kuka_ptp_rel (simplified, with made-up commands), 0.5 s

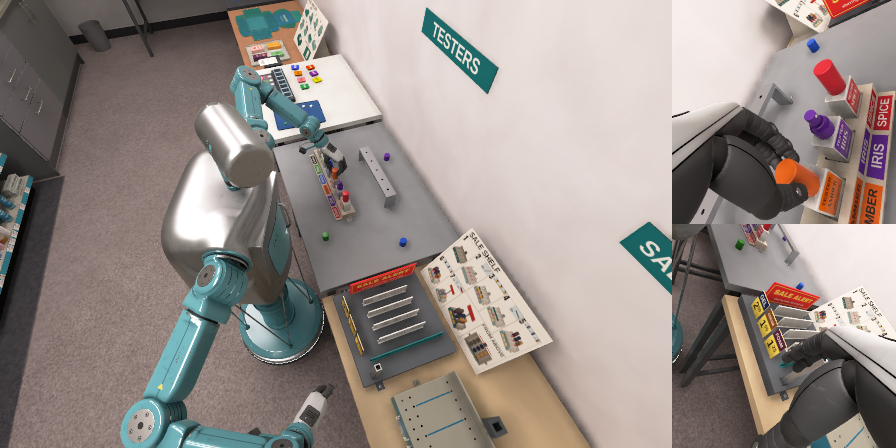R joints 123 116 -112 108 114 -81 -67, 279 -484 188, 0 0 -100, 51 86 0, 96, tips 15 -12 123, 24 105 124, 4 106 125. L joints 67 114 -96 130 76 -20 1, 298 424 117, 2 -1 -100, -94 33 -2, 19, tips 15 -28 124, 24 -62 125, 6 -62 125. Torso joints 339. Base. Camera 355 -535 1114, -4 56 -83, 100 4 -2

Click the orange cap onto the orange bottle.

R: PTP_REL {A1 -0.01, A2 0.07, A3 0.00, A4 -0.03, A5 0.01, A6 -0.02, A7 -0.10}
L: PTP_REL {A1 -0.85, A2 4.42, A3 6.64, A4 1.41, A5 12.82, A6 -3.88, A7 -9.55}
L: GRIP(30.6)
L: SET_thumb({thumb_x -1.0, thumb_y 15.7, thumb_z 2.3})
L: SET_index({index_x 1.0, index_y -12.3, index_z 1.5})
L: SET_middle({middle_x 0.1, middle_y -12.2, middle_z 1.6})
